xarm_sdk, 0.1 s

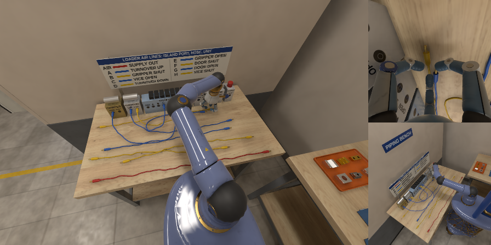R 623 -168 28, 13 -1 -99, -77 63 -10, 24, tips 0 -20 133, 17 10 132, -17 10 133. Base. Head -12 52. Camera 14 136 711, 60 -13 -79, -21 -98 0
arm.set_servo_cartesian([623.5, -168.1, 28.0, -174.0, 4.2, -129.0])
arm.set_gripper_position(145)
arm.move_thumb(0.0, -20.1, 132.6)
arm.move_index(17.3, 10.0, 132.5)
arm.move_middle(-17.4, 10.3, 132.9)
base.move(0.0, 0.0, 0.0)
head.move(-12.0, 52.0)

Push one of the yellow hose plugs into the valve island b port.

arm.set_servo_cartesian([630.7, -170.0, 9.4, -174.5, 9.2, -137.3])
arm.move_thumb(0.0, -20.4, 132.9)
arm.move_index(16.9, 9.9, 132.5)
arm.move_middle(-18.1, 11.0, 132.8)
base.move(0.1, 0.0, 0.0)
